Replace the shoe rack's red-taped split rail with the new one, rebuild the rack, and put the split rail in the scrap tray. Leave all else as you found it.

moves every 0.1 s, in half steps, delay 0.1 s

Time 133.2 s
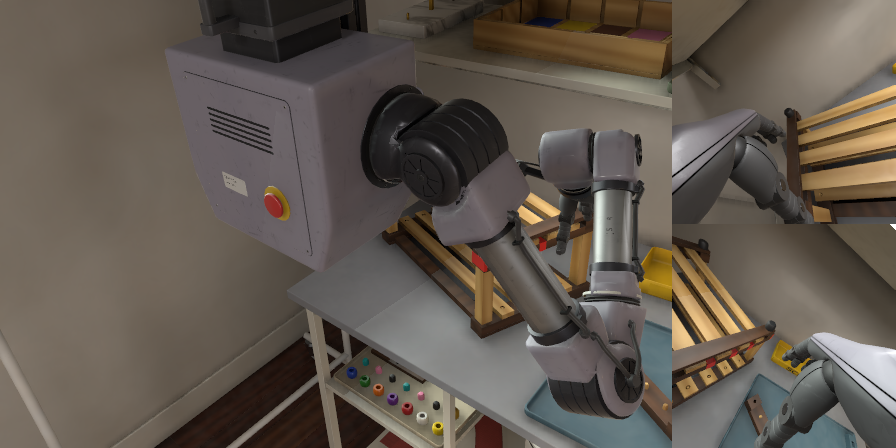C533 R588658476500600500569500572096t515488623i526605624m505606625r484606622l460602603e567655391 L525651581500600500431500428096t515512623i526395624m505394625r484394622l460398603e447650541

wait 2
Lr501511501l500502501
Lr504542494l505524507
Lr505563467l511553495
Lr503551447l512560467
Lr501522457l507538454
Lr500504479l502511466
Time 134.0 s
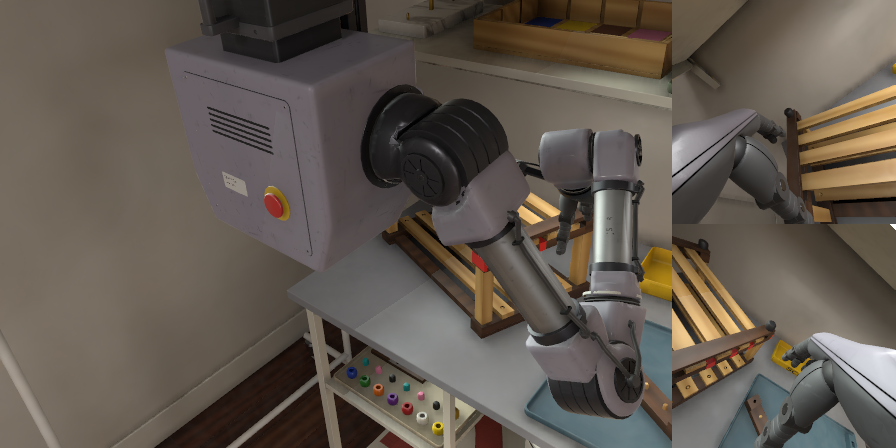C533 R588658476500600500569500572096t515488623i526605624m505606625r484606622l460602603e567655391 L525651581500600500431500428096t515512623i526395624m505394625r489457591l471452598e447650541

Lr500501493l499499485
Lr500500495l500499493
hold
Rr501490501l500498501
Rr504458494l505476507
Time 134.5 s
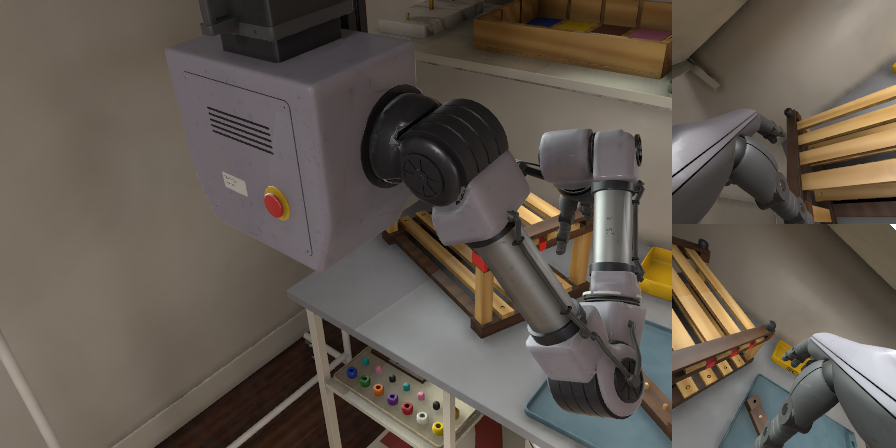C533 R588658476500600500569500572096t515488623i526605624m505606625r484606622l460602603e567655391 L525651581500600500430500428096t515512623i526395624m505394625r489460567l473462560e447650541

Rr505437467l511447495
Rr504449447l512440467
Rr501478457l507462453
Rr500496479l502489466
Rr500499493l499501485
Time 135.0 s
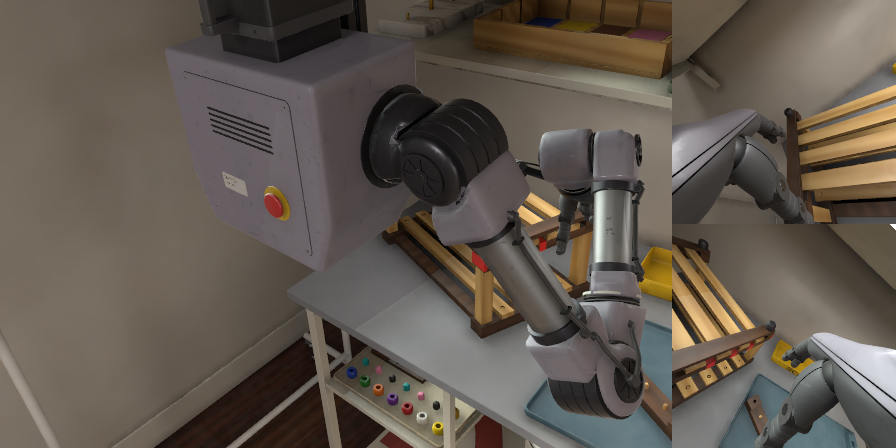C533 R588658476500600500569500572096t515488623i526605624m505606625r489540575l473537576e567655391 L525651581500600500430500428096t515512623i526395624m505394625r489460566l473462559e447650541

Rr500500495l500501494
B498502498
B494508494
B489516489
B483525483
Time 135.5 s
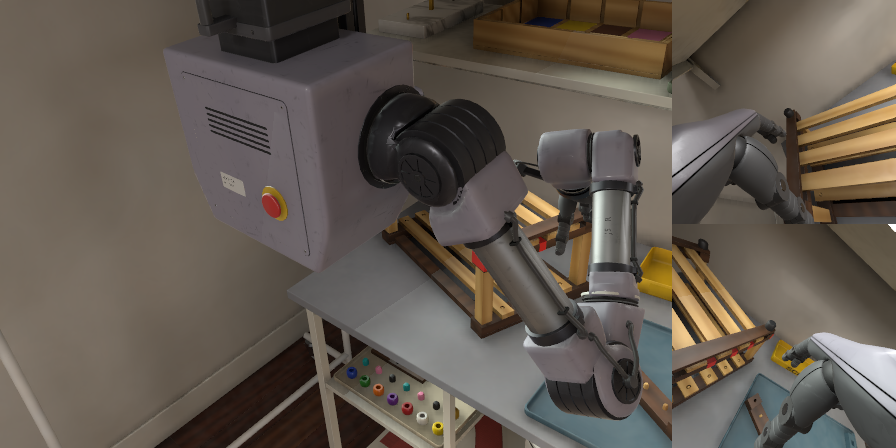C533 R587658475500600500570500571096t515488623i526605624m505606625r489540566l473538560e565655390 L525651581500600500430500429096t515512623i526395624m505394625r489460566l473462559e446650541

B477533477
B473540473
B469546468
B466550465
B464553463
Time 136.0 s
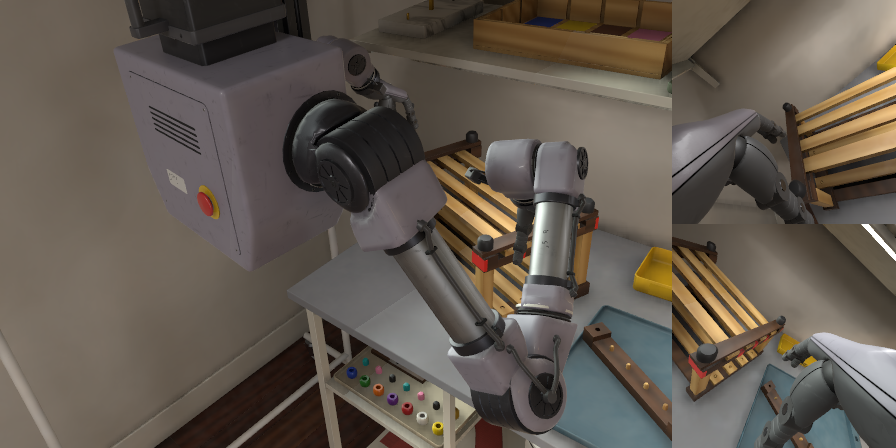C533 R567658470500600500576500565096t515488623i526605624m505606625r489540566l473538560e538655387 L515651580500600500424500435096t515512623i526395624m505394625r489460566l473462559e433650548

B463556461
B462557461
B462557461
B463557461
B465554463
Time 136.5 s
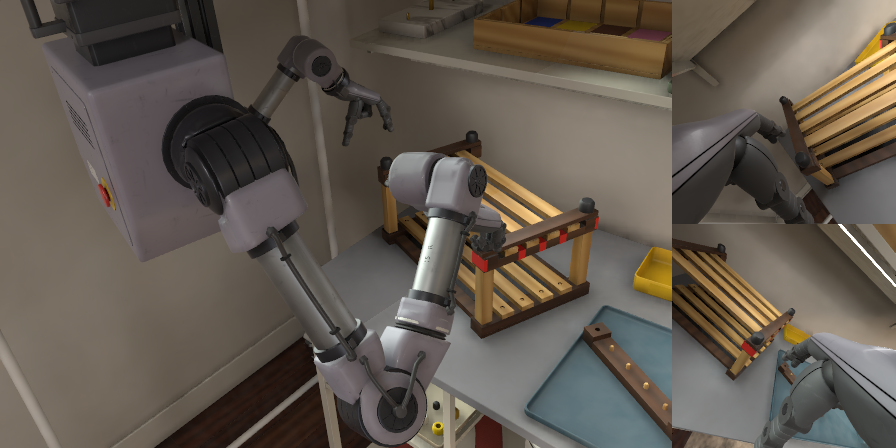C533 R535658464500600500585500553096t515488623i526605624m505606625r489540566l473538560e494654386 L499651581500600500415500447096t515512623i526395624m505394625r489460566l473462559e414650561

B468548466
B470543469
B474538473
B480530480
B485523484
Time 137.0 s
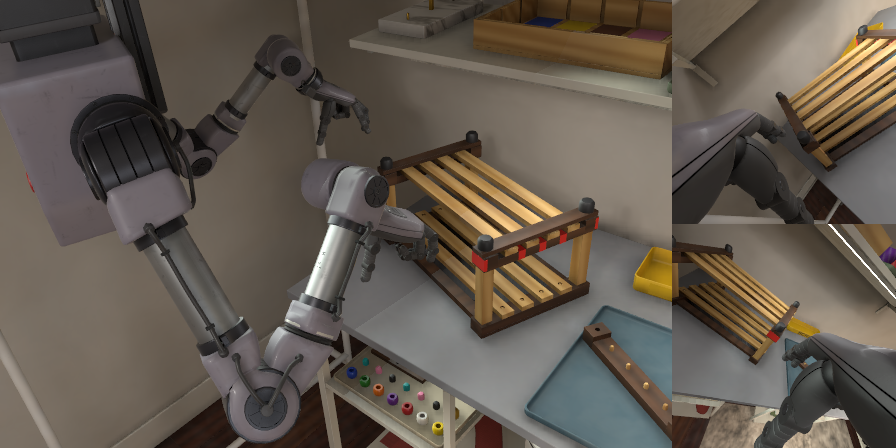C533 R507658463500600500590500543096t515488623i526605624m505606625r489540566l473538560e457655391 L486651584500600500409500457096t515512623i526395624m505394625r489460566l473462559e399650574

B490514490
B495506496
hold
hold
hold
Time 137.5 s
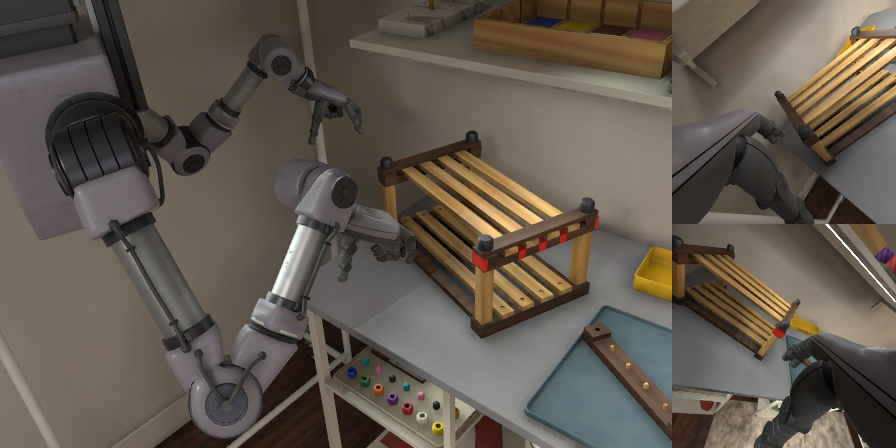C533 R500658464500600500592500540096t515488623i526605624m505606625r489540566l473538560e447655393 L483651585500600500408500460096t515512623i526395624m505394625r489460566l473462559e395650578

hold
hold
R500510500e500510500 L500510500e500510500
R500526500e500526500 L500526500e500526500
R500540500e500540500 L500540500e500540500
R500542500e500542500 L500542500e500542500
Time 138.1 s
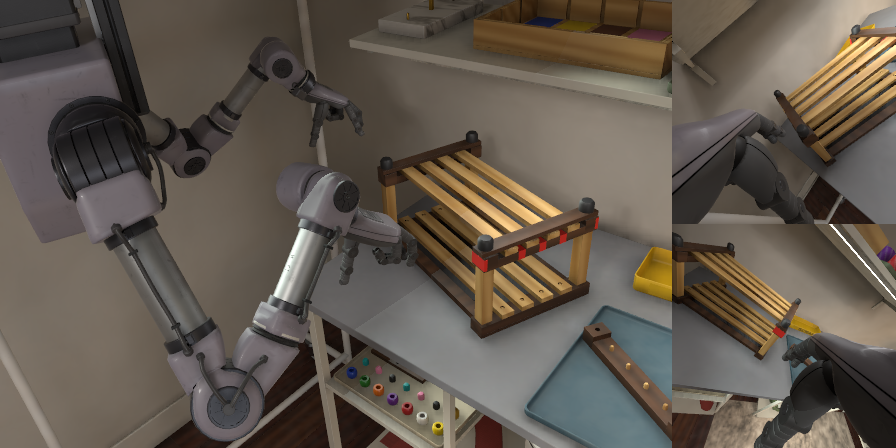C533 R500661464500600500592500540096t515488623i526605624m505606625r489540566l473538560e447657393 L483654585500600500408500460096t515512623i526395624m505394625r489460566l473462559e395653578

R500540500e502540500 L500540500e500540500
R500528500e502532500 L500528500e502532500
L500512500
hold
L500500500
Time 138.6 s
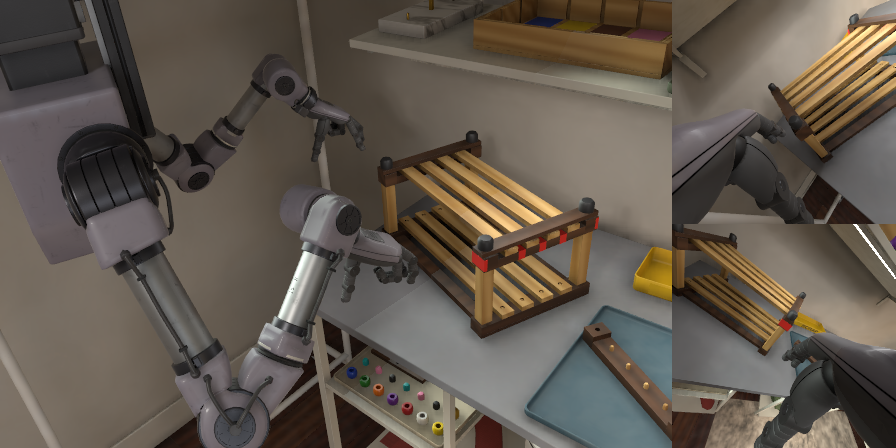C533 R500669464500600500592500540096t515488623i526605624m505606625r489540566l473538560e448666393 L483662585500600500408500460096t515512623i526395624m505394625r489460566l473462559e395661578

hold
hold
hold
L500500498498500498500
L502502492495498495500
L503502484489496492500
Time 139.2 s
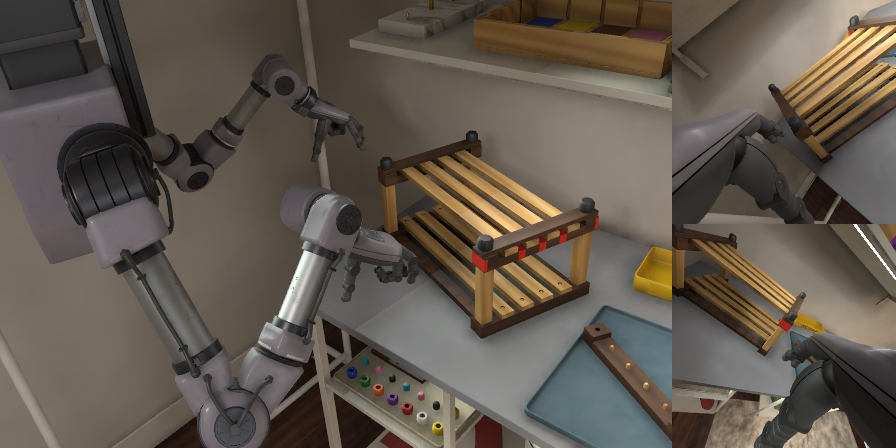C533 R500669464500600500592500540096t515488623i526605624m505606625r489540566l473538560e448666393 L483662585501600499408501460096t515512623i526395624m505394625r489460566l473462559e395661578

L507502477482494488500
L508502471475494484500
L508500463467492481500
L507496457461488480500
L506490450452486478500
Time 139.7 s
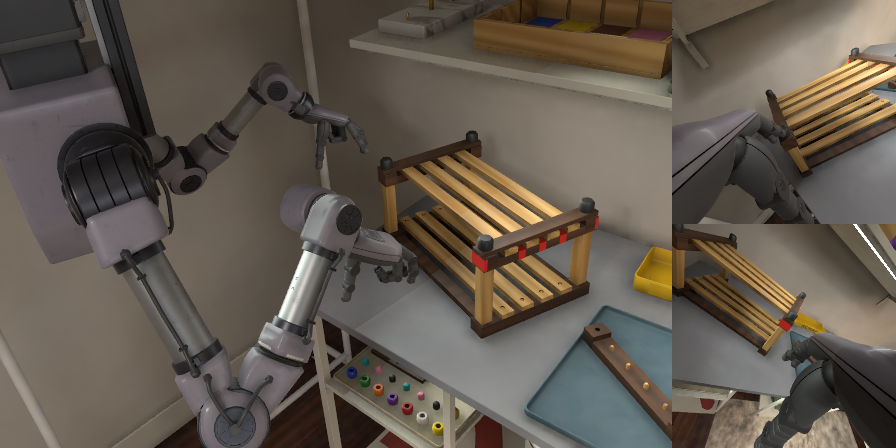C533 R500669464500600500592500540096t515488623i526605624m505606625r489540566l473538560e448666393 L485662576515596478411504454096t515512623i526395624m505394625r489460566l473462559e390663578

L503484446442484475500
L497476444434482476500
L496466444425480478500
L490456449414478482500
L486446458405476484500
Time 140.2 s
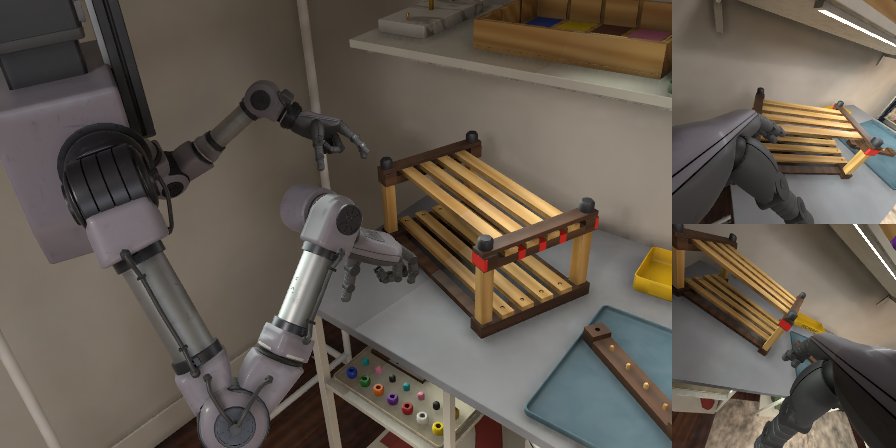C533 R500669464500600500592500540096t515488623i526605624m505606625r489540566l473538560e448666393 L486654560540563434420489441096t515512623i526395624m505394625r489460566l473462559e379665578

L482438470394474488500
L478434487389474495500
L474432509380474499500
L473436531373474502500
L473444551366474506500
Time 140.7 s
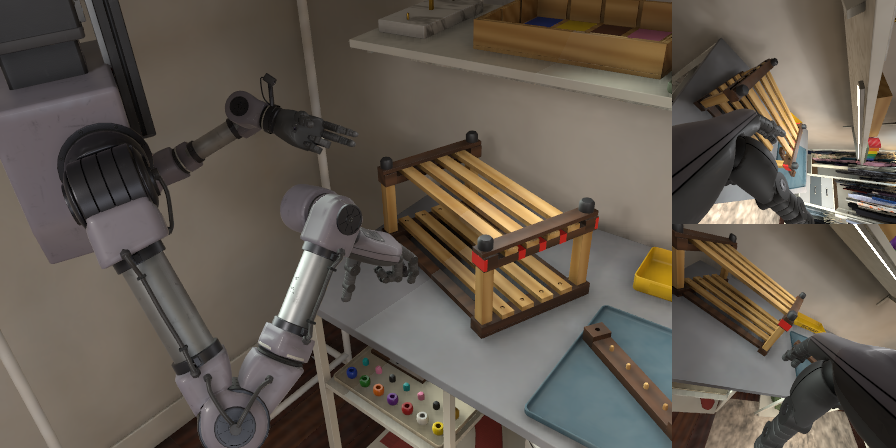C533 R500669464500600500592500540096t515488623i526605624m505606625r489540566l473538560e448666393 L481634556562480424432439460096t515512623i526395624m505394625r489460566l473462559e364664578

L473460570365474510500
L471478588365474512500
L471500600363474512500
L467524608360472513500
L465546609362470514500
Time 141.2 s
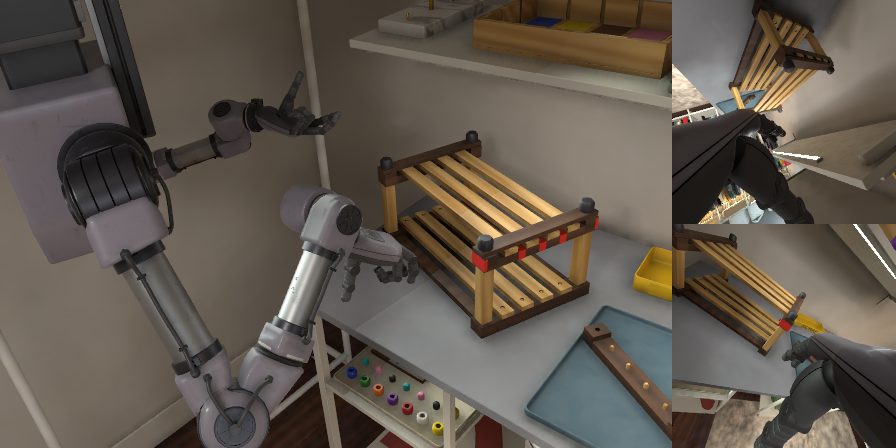C533 R500669464500600500592500540096t515488623i526605624m505606625r489540566l473538560e448666393 L474626581577437504440430538096t515512623i526395624m505394625r489460566l473462559e348661578

L462566602369468511500
L456584593373464510500
L450598581377462511500
L444604570383460510500
L441606557392458508500
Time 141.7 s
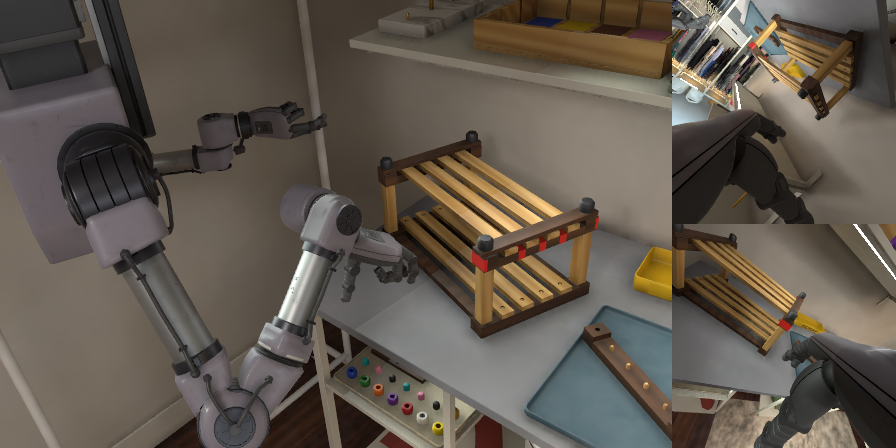C533 R500669464500600500592500540096t515488623i526605624m505606625r489540566l473538560e448666393 L463649609568497574426494567096t515512623i526395624m505394625r489460566l473462559e335655577

L438606540404456508500
L437600530414456508500
L439590518425460509500
L441580510435462509500
L446570503445464507500
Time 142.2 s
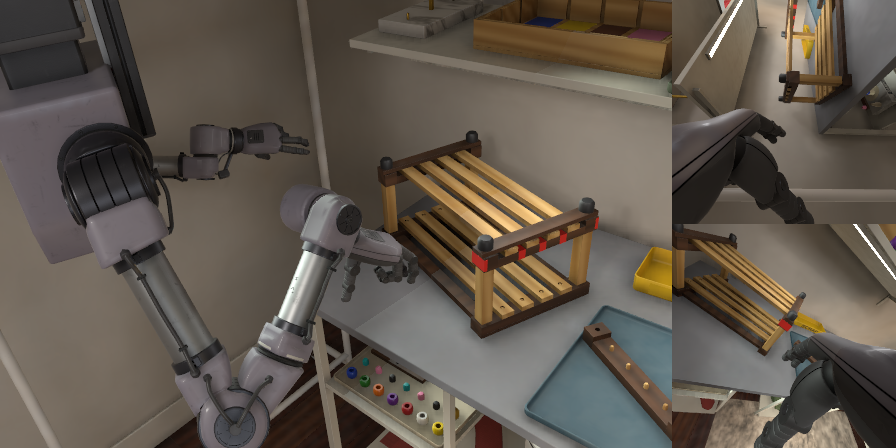C533 R500669464500600500592500540096t515488623i526605624m505606625r489540566l473538560e448666393 L445678617536564568407528524096t515512623i526395624m505394625r489460566l473462559e327649577

L451558500454466507500
L460546498464472507500
L470534498472480506500
L480524498481486504500
L490510500491492502500
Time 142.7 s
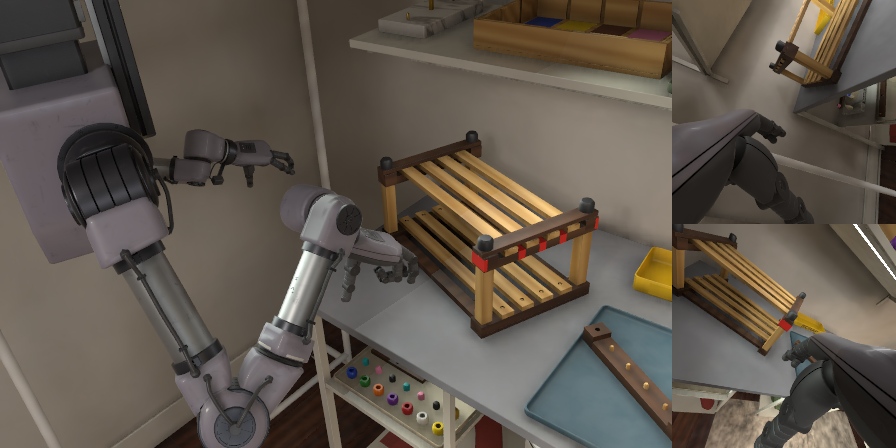C533 R500669464500600500592500540096t515488623i526605624m505606625r489540566l473538560e448666393 L434692616517586547404525489096t515512623i526395624m505394625r489460566l473462559e323645578

hold
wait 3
L500500500
R497500504502500500500
R493500513509500504500
R484496527523500509500
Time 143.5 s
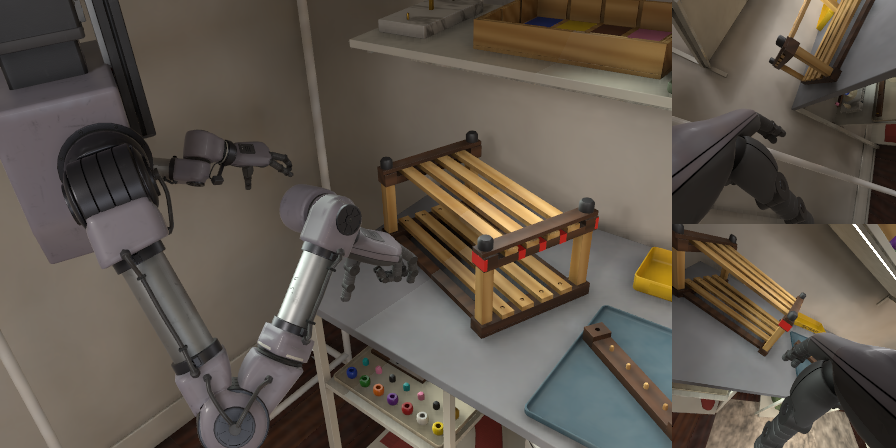C533 R500669465500600501592500540096t515488623i526605624m505606625r489540566l473538560e448666394 L433693616515587546404524486096t515512623i526395624m505394625r489460566l473462559e323645578

R472490543537502516500
R459480557552504523500
R449466565564506534500
R443448566574510548500
R444428560577514559500
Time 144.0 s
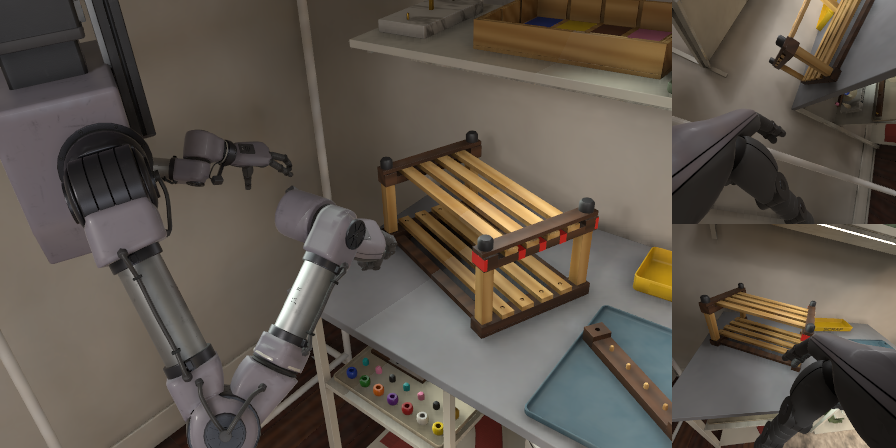C533 R489663480479587544593504537096t515488623i526605624m505606625r489540566l473538560e445665390 L433693616515587546404524486096t515512623i526395624m505394625r489460566l473462559e322645578

R449412548579516570500
R460398534579518580500
R480396516574518583500
R498400502568518584500
R513412488559518580500
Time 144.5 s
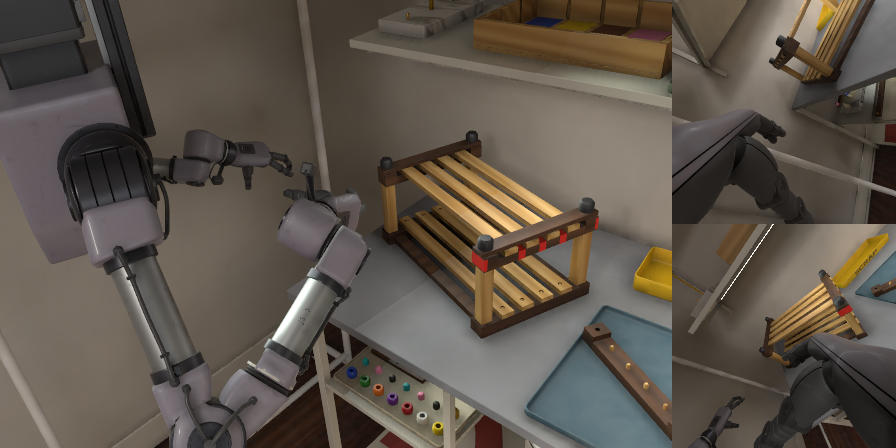C533 R478635491455514588584541537096t515488623i526605624m505606625r489540566l473538560e442662383 L433693616516588546404524486096t515512623i526395624m505394625r489460566l473462559e322645578

R522428482549514570500
R524446483537510555500
R519468488523508538500
R511484494512504519500
hold
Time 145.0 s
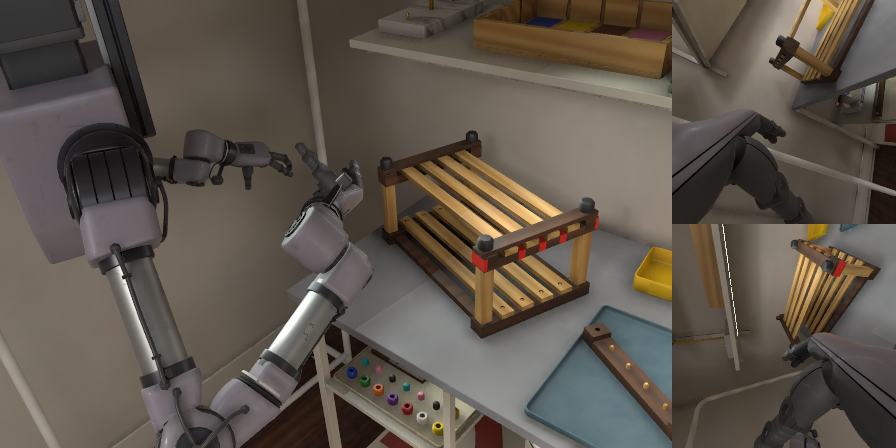C533 R484619487470464588561564547096t515488623i526605624m505606625r489540566l473538560e439659378 L433693616515587546404524486096t515512623i526395624m505394625r489460566l473462559e322645578

R500500500
hold
hold
R500498500500500502500
R505494497504502509500
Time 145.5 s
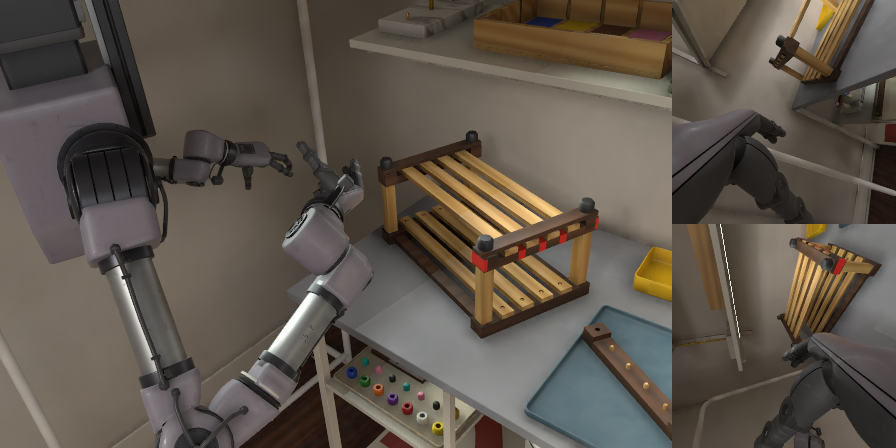C533 R484618487471462588560564548096t515488623i526605624m505606625r489540566l473538560e439660378 L433693616515587546404524486096t515512623i526395624m505394625r489460566l473462559e322645578

R514484491512504519500
R524474485520506533500
R536468475528508549500
R553464464537512565500
R569468453545514579500
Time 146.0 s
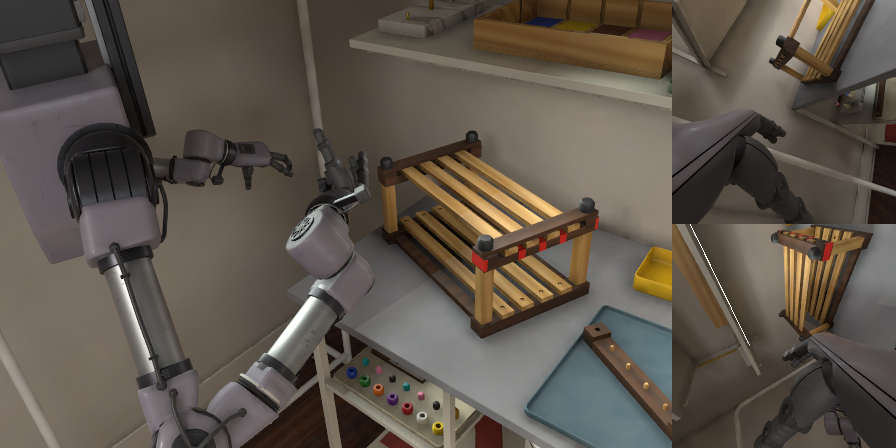C533 R491611483489442581543571557096t515488623i526605624m505606625r489540566l473538560e438659376 L433693616516587546404524486096t515512623i526395624m505394625r489460566l473462559e322645578

R586476441550516590500
R603494428556518602500
R614518416562520611500
R617548410565524616500
R614580404568528623500
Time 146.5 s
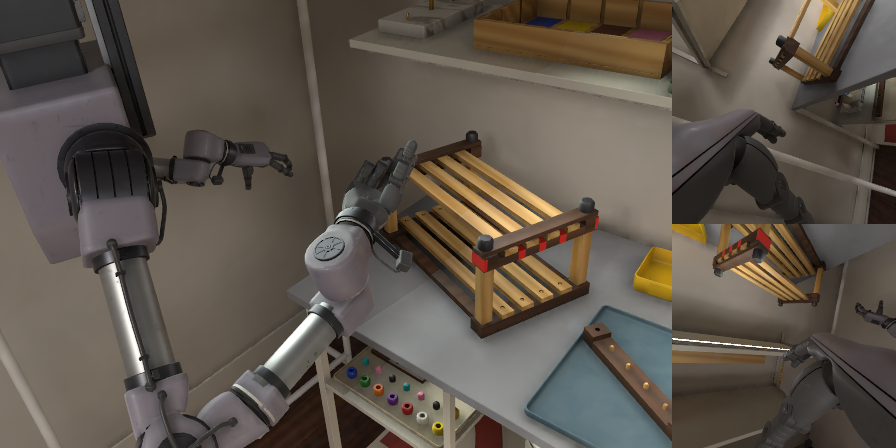C533 R520610463562434542494550586096t515488623i526605624m505606625r489540566l473538560e436655371 L433693616516588546404524486096t515512623i526395624m505394625r489460566l473462559e322645578

R601610401568532623500
R585636399570536623500
R559652404567540618500
R530656414562544611500
R506654424556546604500
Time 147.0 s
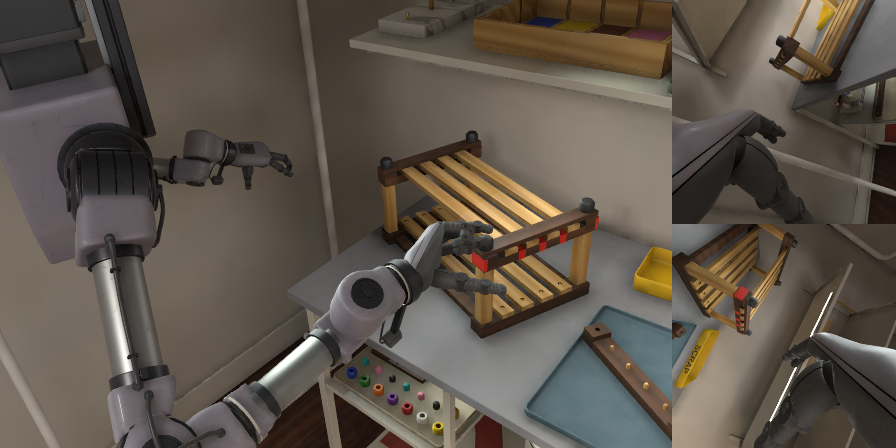C533 R544646436598522498506482598096t515488623i526605624m505606625r489540566l473538560e433650365 L433693616516588546404524486096t515512623i526395624m505394625r489460566l473462559e322645578

R485646434549546596500
R469626444539544584500
R460606455532540572500
R460584465525534556500
R467564475517528545500
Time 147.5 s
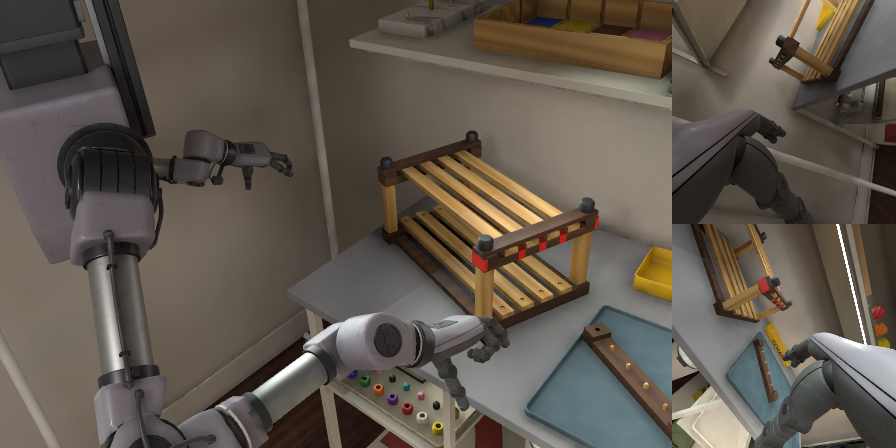C533 R536683420549586490562474574096t515488623i526605624m505606625r489540566l473538560e431645361 L433693616515587546404524486096t515512623i526395624m505394625r489460566l473462559e322645578

R475542482510520531500
R487518493505510515500
R495506497
R498500500500500502500
hold
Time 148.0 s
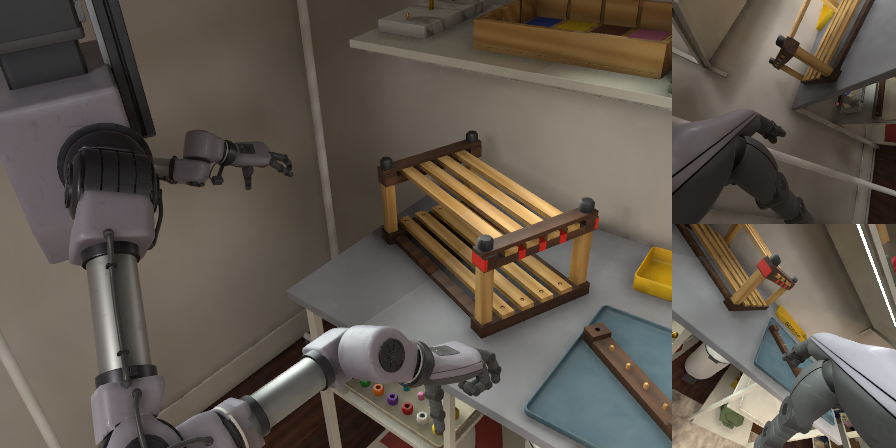C533 R530691417531595491575482564096t515488623i526605624m505606625r489540566l473538560e430644360 L433693616515587546404524486096t515512623i526395624m505394625r489460566l473462559e322645578

hold
hold
R504496509500506500500t500501500i500499500m500499500 L509494496498502500500t500499500i500501500m500501500
R508492522502512502500t500504501i500496501m500496500 L518488492496506499500t500496501i500504501m500504500
R512488539503522505500t500507501i499493501m500492500 L533478487494512501500t500493501i499507501m500508500
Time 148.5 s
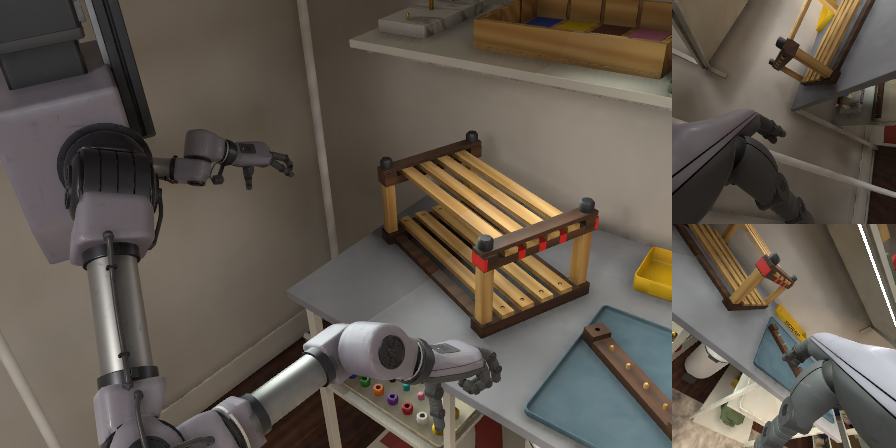C533 R531690418530595490577482562096t515489623i526604625m505606625r489540566l473538560e430646361 L434692615516588545404524487096t515511623i526396625m505394625r489460566l473462559e323645578

R516482552503530505500t500509501i499491501m500490500 L545474481494514501500t500491501i499509501m500510500
R519478563503534505500t500510500i499490500m500489500 L554468479492516500500t500490500i499510500m500511500
R519478563501536506500t500511500i499490500m500490500 L556466477489516502500t500489500i499510500m500511500
R519478565503536507500t500511500i499490500m500489500 L556466477489518502500t500489500i499510500m500511500
R519478563503536507500t500511500i499490500m500489500 L556466475490518500500t500489500i499510500m500511500
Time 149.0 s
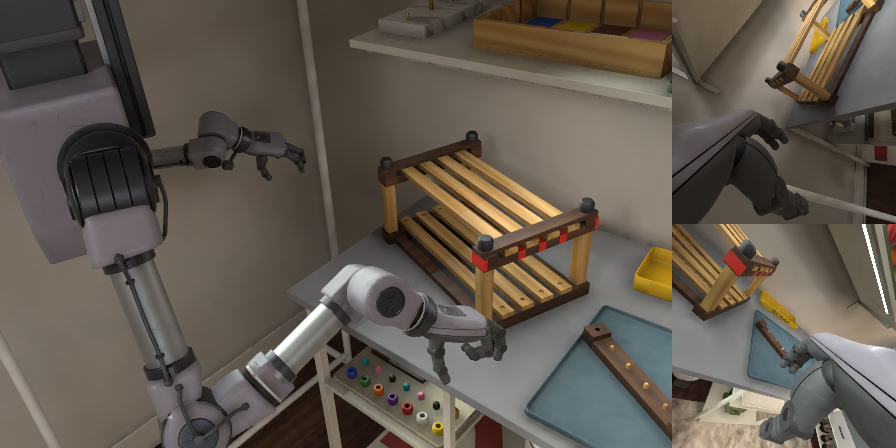C533 R535686433521597486592485537072t515503624i524590626m505590625r489540566l473538560e433671396 L447685610521591536403523499071t515497624i524410626m505410625r489460566l473462559e332653578

R519478563505536505500t500511500i499489500m500489500 L555468473489518502500t500489500i499511500m500511500
R520478561505536505500t500511500i499490500m500489500 L554468475489516502500t500489500i499510500m500511500
R520478561505538505500t500507500i500498500m500497500r500500499l500500499 L556466475489518502500t500493500i500502500m500503500r500500499
R519478563505536503500t501526495i499488498m500488497r500500497l500500498 L556466477491518502500t501474495i499512498m500512497r500500497l500500498
R517478565505536503500t500499500i500497500m500498500r500500499l500499500 L556468477491518502500t500501500i500503500m500502500r500499500l500501500
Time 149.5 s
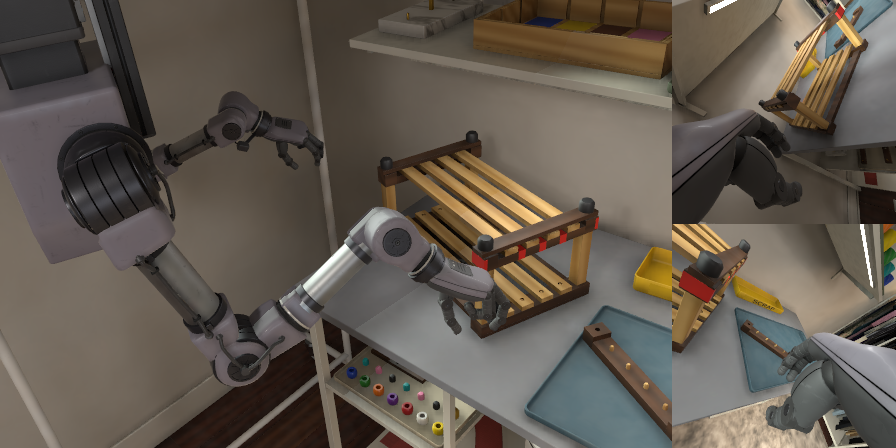C533 R539680449511598486599489503043t515519624i523577626m505577625r489540566l473538559e441675436 L462676602524594524403522513043t515481624i523423626m505424625r489460566l473462559e351662577

R518478561505536503500t500497501r500500501l500500501 L558472477489516502500t500503501r500500501l500500501
R520478561505536503500l500500501 L561474480489518504500l500500501
R519478563505536503500 L563478481491520506500
R519476565508536502500 L567480482491520506500
R520478561508536502500 L569484484489520506500
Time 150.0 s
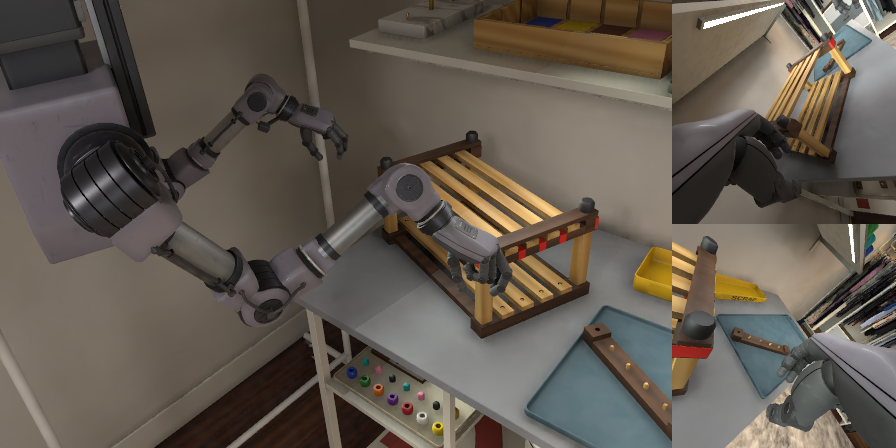C533 R544674467504599488595493469039t515520625i523573626m505574625r489540566l473537560e449666461 L478669596524597511406520528039t515480625i523427626m505426625r489460566l473462559e377667574

R518480561506536501500 L569484484489520506500
R517478563506536501500 L569484484491520506500
R518478561508536500500 L569484484491520506500
R518478561508536500500 L569484482489520504500
R518480561508536500500 L565486483491520504500
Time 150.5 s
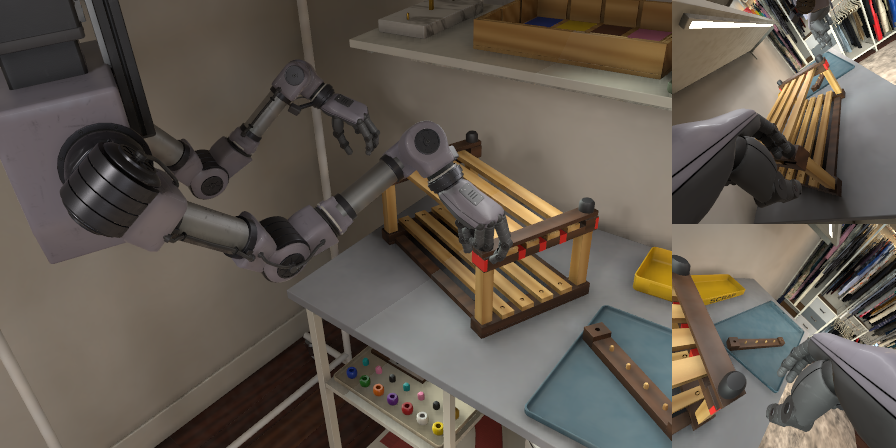C533 R549668484500600494579496439039t515520625i523573626m505574625r489540566l473537560e458653474 L497665591519598498412518543039t515480625i523427626m505426625r489460566l473462559e405662570

R518480561508536500500 L563490483493518505500
R514488548506528499500 L550500486497510505500
R509496535506520499500 L533508489499506504500
R503506517504512501500 L514512493
R501506506 L504508499502500502500
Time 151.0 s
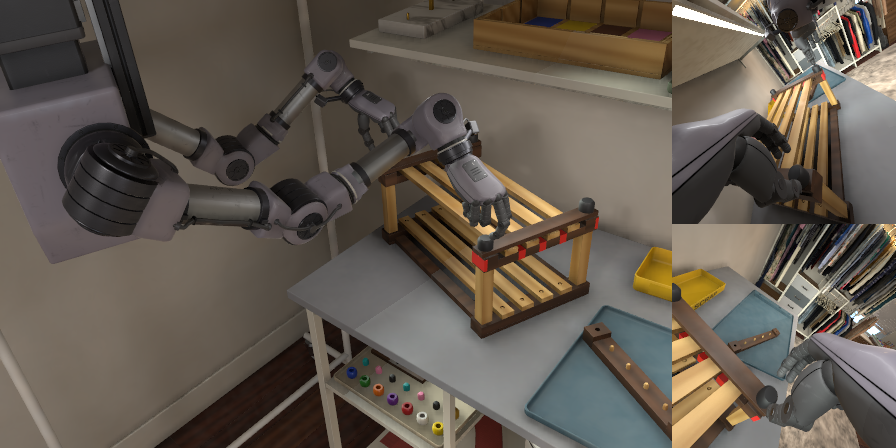C533 R552665496500600500561500420039t515520625i523573626m505574625r489540566l473537560e467639481 L509665587514599491417517553039t515480625i523427626m505426625r489460566l473462559e422653567

R502506502
L500502500
R500500500
hold
hold
hold
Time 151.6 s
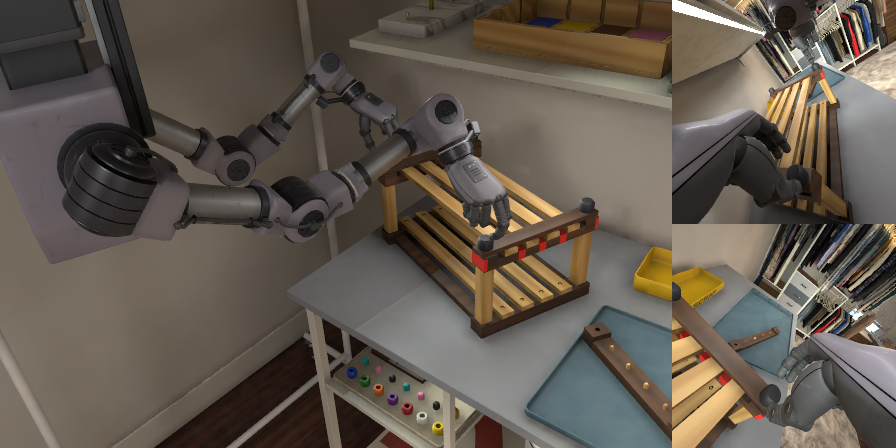C533 R552665497500600500560500420039t515520625i523573626m505574625r489540566l473537560e467638481 L510666587513599492416515553039t515480625i523427626m505426625r489460566l473462559e423653566

R502500500 L504500503 B499500500
R507500504 L507500504 B496500500
R513500505 L511500504 B493500500
R513500505 L513500505 B492500500
R511500504 L511498504 B493500500
L507498504
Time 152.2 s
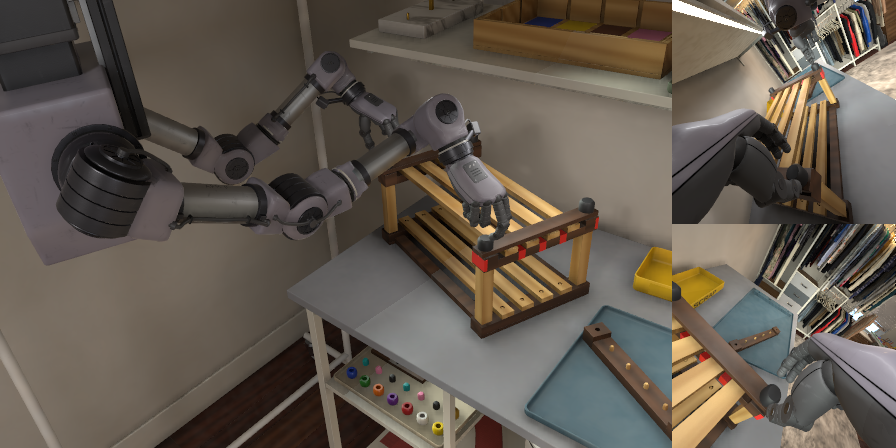C533 R552666497499600500560500420039t515520625i523573626m505574625r489540566l473537560e467636480 L510666587513599492416515553039t515480625i523427626m505426625r489460566l473462559e423652565

hold
hold
hold
hold
R502506500t500501500m500499500 L502506500502500502500t500499500
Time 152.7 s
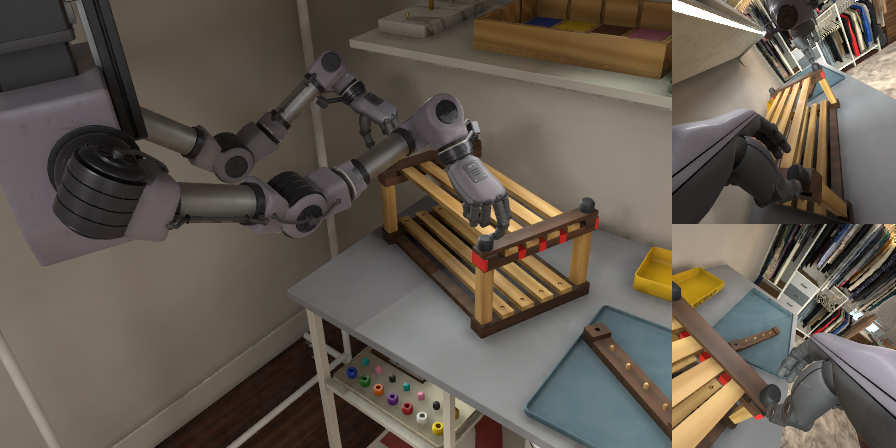C533 R552665497500600500560500420039t515520625i523573626m505574625r489540566l473537560e467635480 L510665587513599492416515553039t515480625i523427626m505426625r489460566l473462559e422651565

R504514501 L504514501503500505500
R504522501 L504522499506500509500
R502528500 L504526499508500512500
R500526500 L504524499508500512500
R500522500500500498500t500503500i500497500m500498500 L502522498508500512500t500497500i500503500m500502500
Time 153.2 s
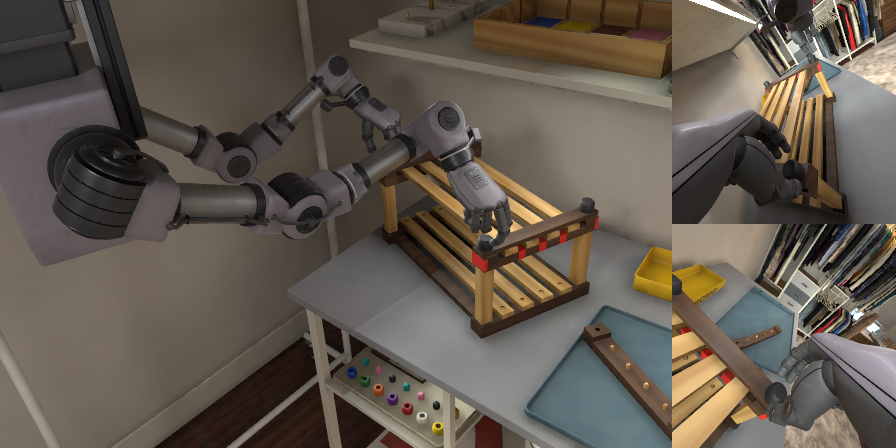C533 R553670497499600500560500420038t515521625i523573626m505573625r489540566l473537560e467635479 L510670587507600496416508553038t515479625i523427626m505426625r489460566l473462559e425650563

R500514500t500506500i499493500m500495500 L500514498506500509500t500493500i499507500m500505500
R500508500t500509500i499490500m500492500 L500508500t500491500i499510500m500508500
Rt500506500i499493500m500490500 L500502500502500502500t500494500i499507500m500510500
Rt500505500i499494500m500495500 Lt500495500i499506500m500505500
Rt500507498i500495499m500497499 Lt500498499i500504499m500500499
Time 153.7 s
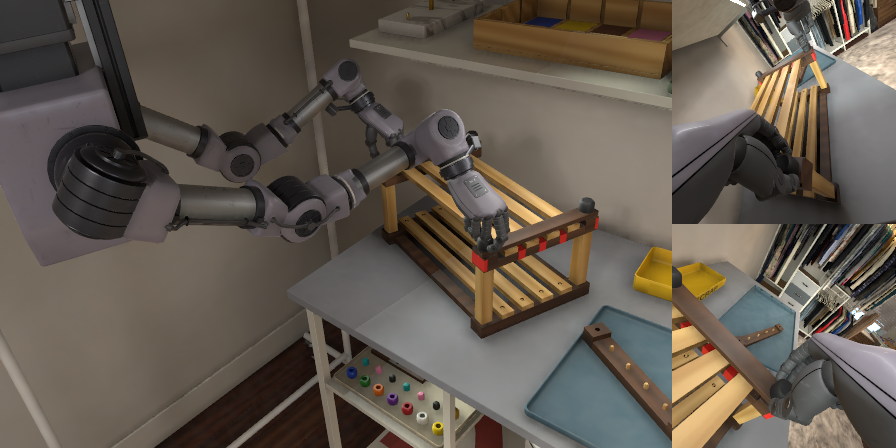C533 R553673497500600500560500420023t515527625i522565626m505566626r489540566l473537560e467636479 L510673587500600500415500553024t515473625i522434626m505434626r489460566l473462559e428649560

Rt502523492i499489496m500491495r500500497l500500498 Lt501483495i499509497m500506497r500500498l500500499
Rt504535485i499483493m500485492 Lt503469488i499516494m500513494r500500497l500500497
Rt504537482i498481492m500482491r500500497l500500497 Lt504466485i499518493m500515493
Rt504534485m500482493r500500497 Lt504467486r500500497
Rt502526490i499485495m500486495r500500497l500500498 Lt504467486i498519493m500516493r500500497l500500498
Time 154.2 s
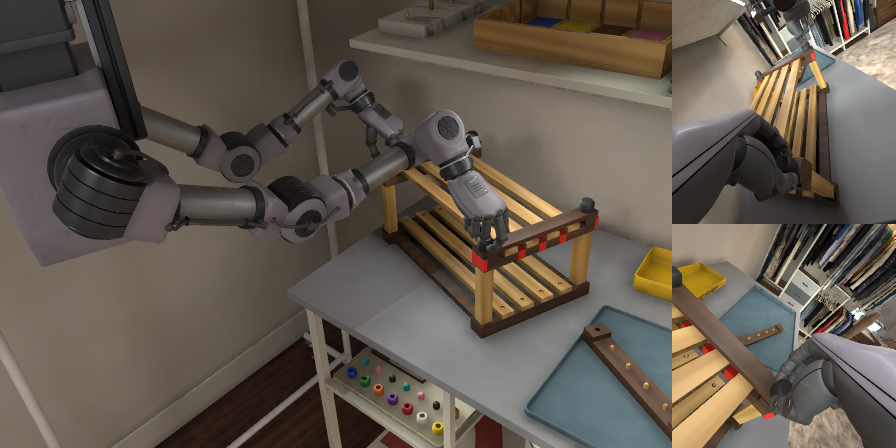C533 R553673497500600500560500420019t515531624i522563625m505566625r489540563l473537557e467637479 L510673587500600500415500553020t515470624i522436626m505435625r489460564l473462557e428649560

Rr500500497l500500498 Ll500500498
Rr500500497l500500498 Lt504466485r500500497l500500498
Rl500500498 L502498502t504465484i498520493m500517493l500499498
Rt502526490i499486495r500501497l500501498 Lr500499497l500499498
Lt505464483i498521492l500499498
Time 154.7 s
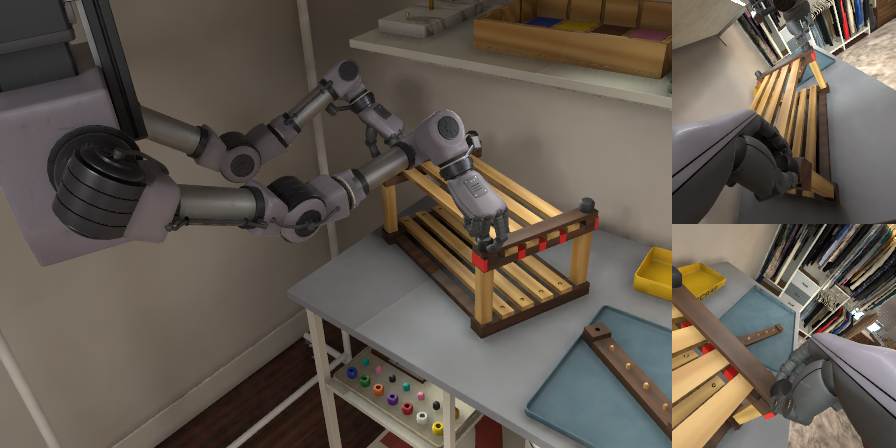C533 R553673497500600500560500420019t515530624i522563625m505566625r489540559l473537554e467636479 L510673587500600500415500553020t515470624i522436626m505435625r489460559l473462554e428648560

Lm500518492r500499498l500499498
Rr500501499l500501498 Lr500499498
hold
R500500500500480500500 L502498500500480500500t505465484i498520492m500517492r500498499l500499499
R498500502500446500500 L502498500500446500500t504466485m500517493
R496500499500418502500 L500500498500418500500
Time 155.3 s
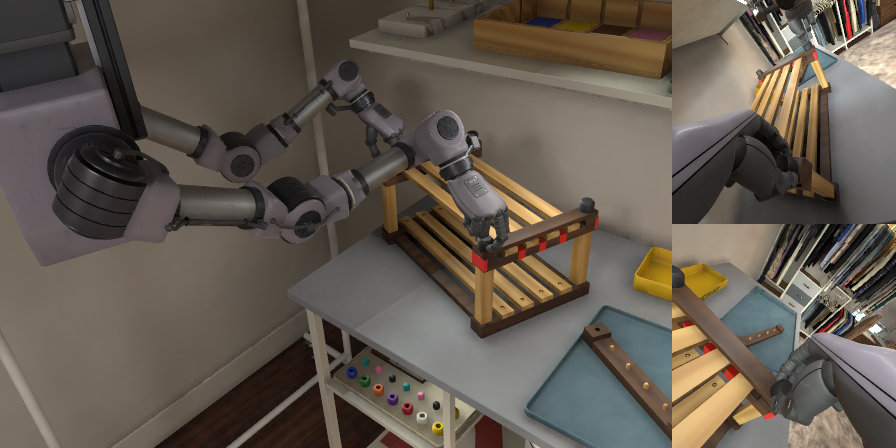C533 R553673497500600500564500423019t515530624i522563625m505566625r488542556l472539551e465638479 L510673587500600500413500549020t515470624i522436626m505435625r488458556l472461551e427649560

R498500500500400502500t503527490i499485495m500485494r500501500l500501500 L502500498502400500500
R498500498500390500500t503531487i499482494m500483493 L504498499502390500500t505467486i498519493m500516493
R498500498502388500500t504534485i498481493m500482492 L502498498500388500500
R498500498502388500500t504536483i498480492m500481491 L502498500500388500500
R498500498500386500500t504535484 L504500501502386502500t505468486i499518493
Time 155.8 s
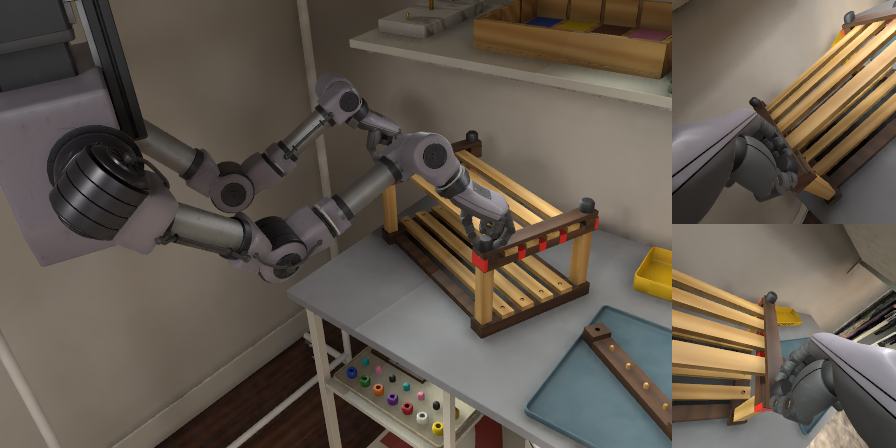C533 R552673497500600500600500503019t516530624i522563625m505565625r488543556l472540551e457653471 L511673587500600499408500461020t514470624i522436626m505435625r488457556l472460551e426657540

R498500498500386500500i498481493m500482492 L504498499502386502500
R500500500502384500500 L504498499502386502500t505468487
R500500498502386502500 L504500501502388502500t506468486
R502500498502388502500t503534485i499482493m500483492 L503498503502388502500
R503500497502394502500 L502498502500396502500
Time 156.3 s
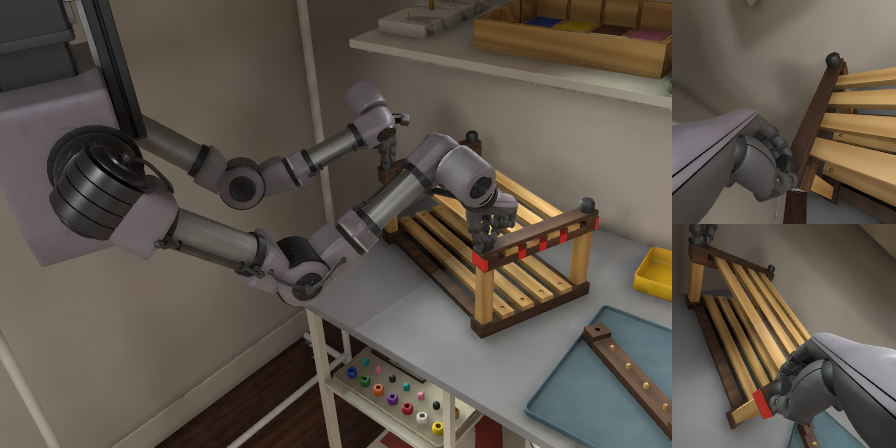C533 R552673497501600499547500588019t516530624i522563625m505565625r488543556l472540551e470652456 L511673587501600499488499401020t514470624i522437625m505435625r488457556l472460551e436648531

R503500497502406502500t503533486 L502500502500406502500t506466485i498519493
R502500498500428502500t501519494i499490497m500491497 L500498502500426502500t503480494i499511497m500509497
R502500500500462502500t500502500i500499500m500499500 L498498502500460502500t500498500i500501500m500501500
R500500500500486502500t500499500i500501500m500501500 L498498502500486502500t500501500i500499500m500499500
hold
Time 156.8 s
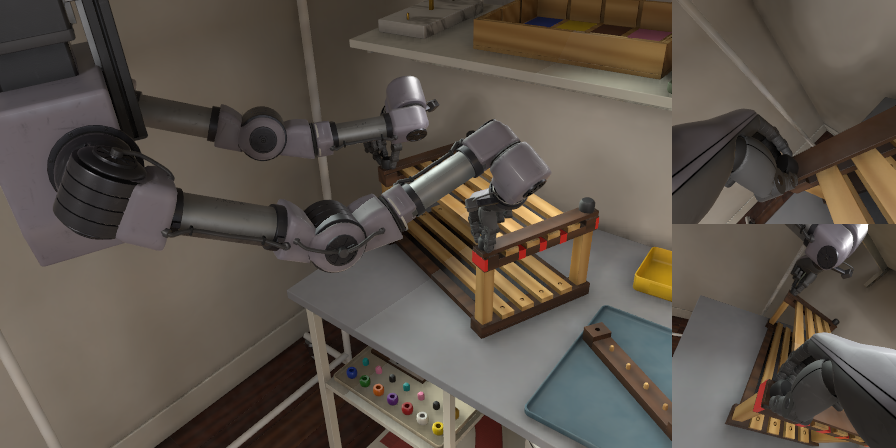C533 R552673496501600500477500597020t516529625i522563626m505565625r488543556l472540551e484634454 L512673588501600501557500418021t514471625i522436626m505434625r488457556l472460551e449625539

R500500500500514502500i500501500m500501500 L500500500498514500500t501500499i500499499
R500500500500544500500t499500500m500501500 L500500498498544500500m500499500
R498502500500570500500t499497500i500504500m500505500 L498504498500570502500t500503500i500496500m500496500
R498502502500590500500t499494499i501507499m500507499r500498504l500499504 L497502497502590500500t500507500i501494500m500493500r500502504l500502504
R499500504500604500500i501507499m500507499r500499505l501498505 L498500498500604500500m500495500r500503506l501502505
